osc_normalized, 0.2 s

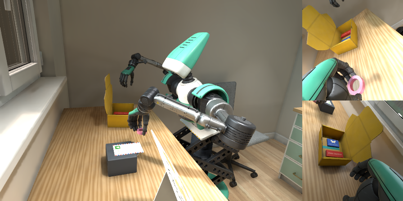R 405 -370 179, -1 0 -100, 77 64 -1, 47, tips 15 16 124, 21 78 125, 4 78 126, -12 78 122, -27 80 110. L 450 199 98, -1 1 -100, -18 98 1, 38, tips 15 -19 124, 22 -73 126, 4 -71 125, -12 -65 122, -27 -67 109. Base. Camera 654 950 495, -29 -90 -31, -95 30 5

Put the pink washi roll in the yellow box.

[0.000, 0.000, 0.000, 0.000, 0.000, 0.000, 0.04, 0.000, 0.000, 0.000, 0.000, 0.000, 0.000, 0.000, 0.000, 0.000, 0.000, 0.000, 0.000, 0.000, 0.000, 0.000, 0.023, -0.140, 0.182, 0.000, 0.000, 0.000, 0.51, 0.000, 0.000, 0.000, 0.000, 0.000, 0.000, 0.000, 0.000, 0.000, 0.000, 0.000, 0.000, 0.000, 0.000, 0.000, 0.000, 0.000, 0.000]
